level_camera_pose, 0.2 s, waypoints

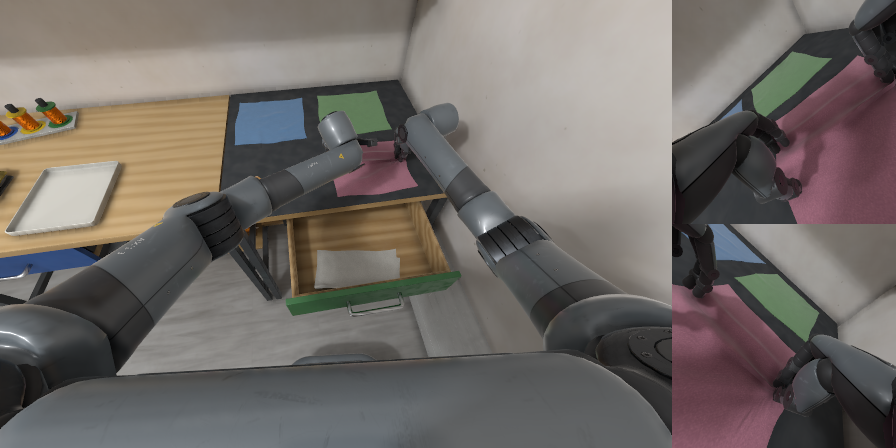R 206 573 634, 0 100 0, -24 0 97, 0, tips 16 34 123, 24 48 124, 6 46 124, -14 43 56. L 10 564 598, -1 100 1, 8 1 -100, 50, tips 17 -13 124, 27 -80 125, 6 -80 124, -13 -40 66. Base. Head -3 57. Camera 1389, 0 84 54, 100 0 0
R552643409500600500476500597000t500500500i500500500m500500500r500500500 L502641399499600501508501400050t500500500i500500500m500500500r500500500 B500500500 E500500

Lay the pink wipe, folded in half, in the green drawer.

R552644409500600501476500597000t505531486i499483492m500489492r500499501 L502643401499600501508501400050m500501500
